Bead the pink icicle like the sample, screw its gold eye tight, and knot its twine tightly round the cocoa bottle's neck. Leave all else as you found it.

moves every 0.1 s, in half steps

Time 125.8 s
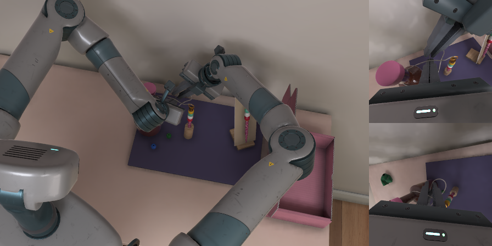C561 R514816449454587520580550466013e576733359 L513819443527574561592500460000e436731449

R516472498
R527450499
R534432497500500500511 L497496497
R538416496 L495488489
R535406491501496498500 L491474480
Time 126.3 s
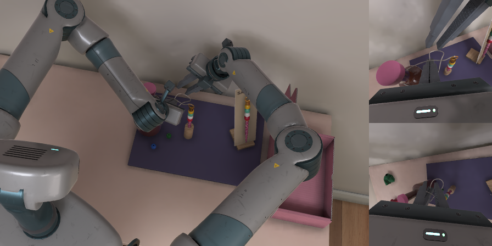C561 R519808449454587520580550466024e579728356 L512819443527574561592500460000e435731449

R527408485508480492500 L485458465e507472496
R520416480514462484500 L480446454
R510434475521446478500 L478436446
R502450475522436474500 L475432444
R497462474524430473500 L477428452495504503500e495448495
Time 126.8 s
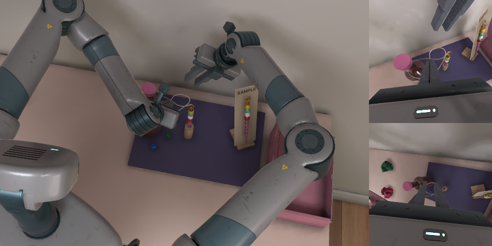C561 R524790445459590517590542495024e580718353 L509808433527574561592500460000e437724448

R495470474522428474500 L481424466488510509500e473432499
R494474477519432477500 L488432485483516513500
R495476481515442480500 L494446500479518514500
R494484485511458485500 L499462519477524514500
R495490489506474492500 L503472534475528515500
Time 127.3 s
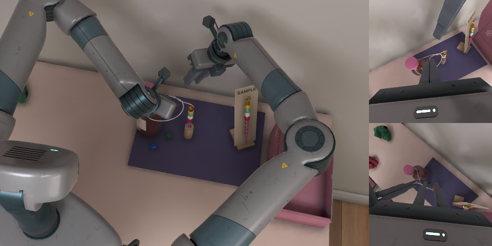C561 R523785441468594513588525541024e579714354 L506795430526583549587502450000e427712449

R497494495503486497500 L501486551475540517500
L497498561477550516500
R495500497501492498500 L491512568481560515500e406510514
R491504496503486495500 L483522570485566512500
R480510495506472490500 L472530569490572509500
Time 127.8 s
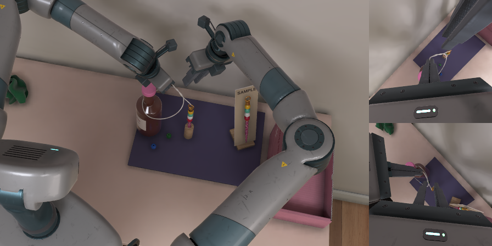C561 R523784440469594512584522550024e578714354 L506796443529592525563501423000e408711452

R473514492509460487500 L462536561493576504500
R463518493511446485500 L447538551498578499500
R457522492512434482500e465506534 L433538538500578494500
R452526492512426481500 L416536528502574491500
R452530490511424479500 L404536519503570489500e383550485
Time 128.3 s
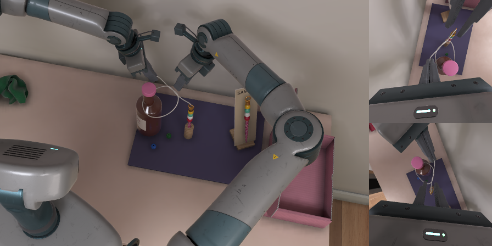C561 R515789439476597508560509580024e573715360 L494804454537593504513499401000e386721452

R454538491510428481500 L396536512503558489500e385544478
R461548492507436486500 L395536508503546489500e390538473
R476550494504456491500 L394538505502530491500
R488546495 L394536505500520494500
R497530495501492498500 L392536505499514496500
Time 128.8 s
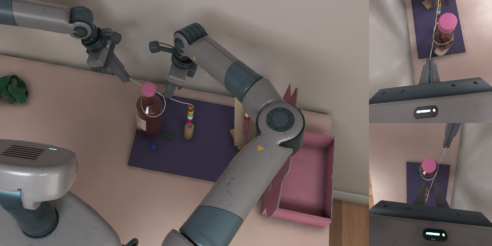C561 R508798439483599504523500597024e567719366 L472812457544590492482500402000e362729446

L391534503499510496500
L393534503499510496500
L398532504499508496500
L413522506500506498500e439508464
L430512508500504500500
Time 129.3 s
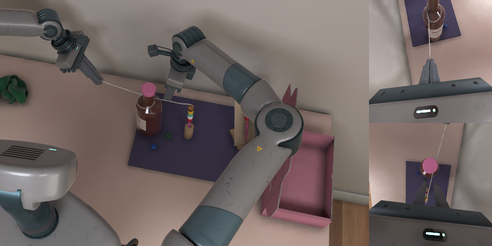C561 R508800438484599504522500597024e567720366 L452819459546588488475500403000e343734437

L446504508
L458500507
L472498503
hold
hold
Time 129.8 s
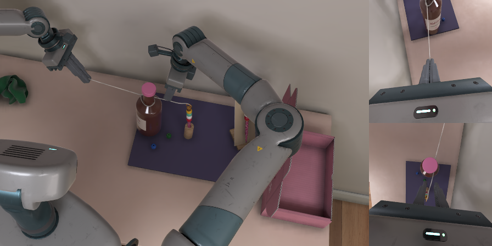C561 R508800438484599504523500597024e567720366 L441820461546588488474500403000e337734433

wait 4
R501498498
hold
hold
R503518497
R504536499
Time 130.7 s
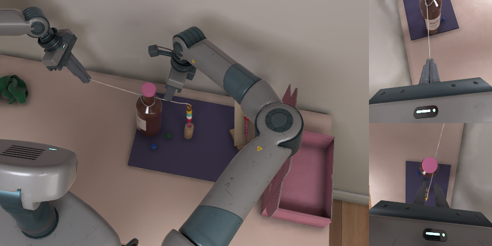C561 R508802438484599504523500597024e567721366 L441820461546588488474500403000e337734433

R504552499500500502500
R502556500
R501554498
R501548496
R501530496 L501496496
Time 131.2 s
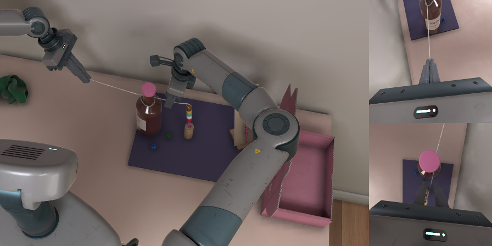C561 R508812439483598504522500597024e567728367 L441820461545588488474500403000e337734433

hold
hold
L501498498
R500498498500500500476
hold
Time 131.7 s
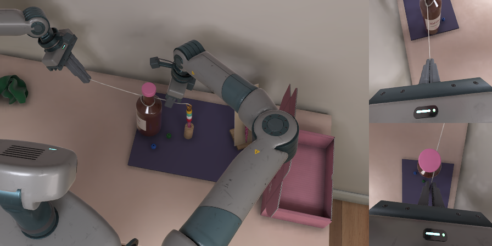C561 R508814439483598504522500597000e567729367 L441820460546588488474500403000e337734433

hold
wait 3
R505496495
R511496493
R516494492 L500498498
R520496491 L496498499
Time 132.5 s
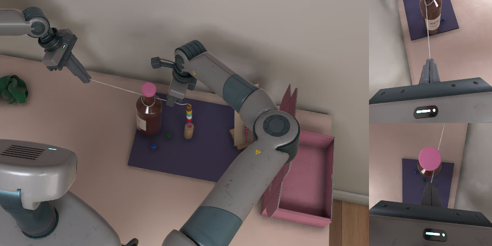C561 R510814438483598504523500597000e568729366 L441820461546588488474500403000e337734433

R520494491 L494498500
R520496491 L492498500
R518496491 L493498498
hold
hold
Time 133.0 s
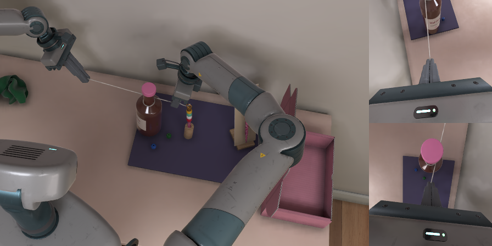C561 R513814437482598504522500597000e570729364 L440820461546588488474500404000e337734432

hold
hold
hold
hold
hold
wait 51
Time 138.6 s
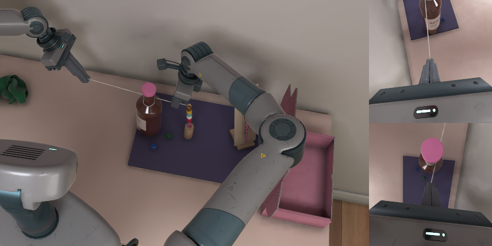C561 R513814437482598504522500597000e570729364 L440820461546588488474500404000e337735432

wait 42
R501498498 L501498498
R498498499 L507498496
hold
R498498499500500500530 L505498497500500500530
hold
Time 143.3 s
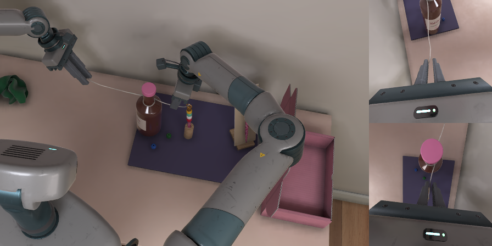C561 R513814437483598504523500597027e570729364 L441820461546588488474500403029e337734433

hold
R501498496
hold
hold
R501494498 L501494496
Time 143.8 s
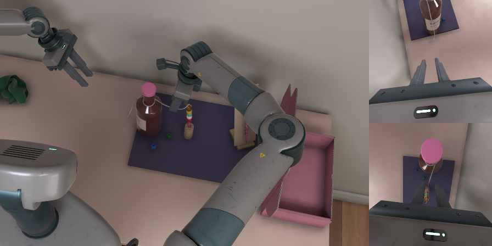C561 R513814437483598504522500597030e570729364 L441820461546588487474500403030e337735433

R503480497 L497480497
R507462496 L494462500
R511442493 L490442501
R513432493e506458490 L487432499
R511438493 L489438499
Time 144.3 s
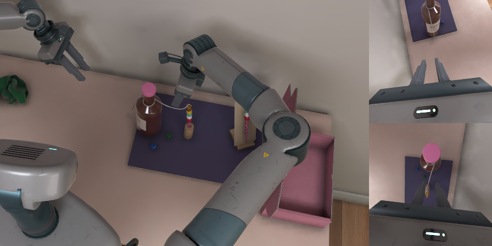C561 R514806437483598504522500597030e571724363 L440812461546588488474500403030e335733431

R503452495500500498538 L491452496500500502530
R485462498499502494500 L491456490502500508500
R462460504498504490500 L487448483504500515500
R434446507497508486500 L480424470506500525500
R411432506495510481500 L471402458509500535500e517454510
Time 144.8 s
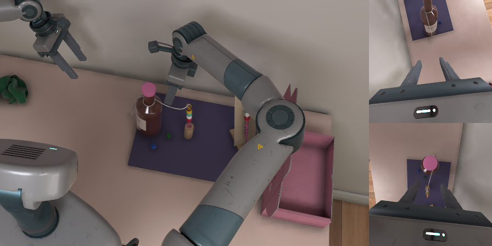C561 R508795438488599503525500597068e566716366 L437799458537592490474500403060e334730430

R401436507495512479500 L466382449510500541500
R404452506495510479500 L463376445511500545500
R435486504497508486500 L464378449511500545500
R468512502 L470388454510500541500
R492520500 L478414462508500533500
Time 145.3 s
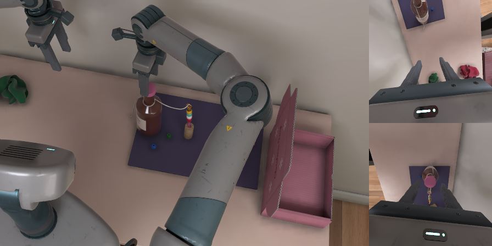C561 R493789439500600500531500595068e548708375 L429777449511599498474501403060e340718433

L486440470506500523500
L489468482502500514500
hold
L497494495
hold
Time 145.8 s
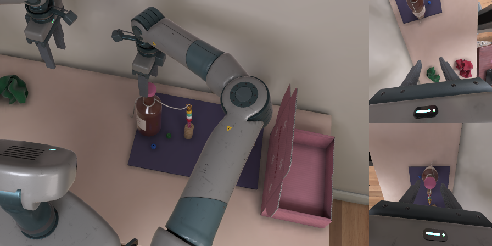C561 R492790440500600500531500595068e548709375 L427769446501600500474500403060e343713435

hold
hold
hold
R500510494500500498500
R499522494
